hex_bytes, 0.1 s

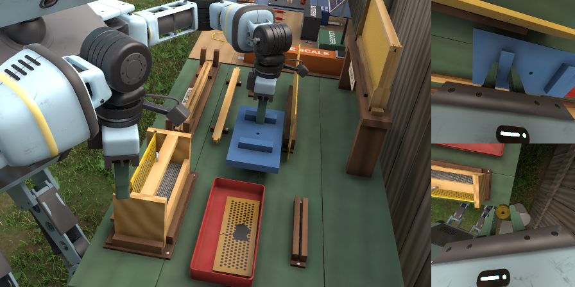R -109 480 572, 0 100 0, 21 0 -98, 28. L 163 626 1044, 0 100 -1, -17 -1 -99, 23. Base. Camera 698, 4 57 82, 100 -8 0

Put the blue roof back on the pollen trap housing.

800800800800800800FFF78A8A572D800800800FFF800800800
